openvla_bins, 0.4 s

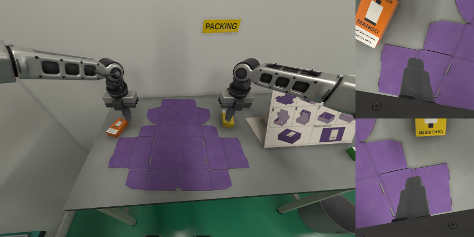R 217 -4 551, 1 71 70, 100 -1 0, 0. L -213 -4 551, 0 71 70, 100 0 0, 0. Base. Head 0 45. Camera 504, 0 -71 -71

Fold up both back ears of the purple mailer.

122 132 151 128 128 128 1 134 132 151 128 128 128 1 128 128 128 128 128
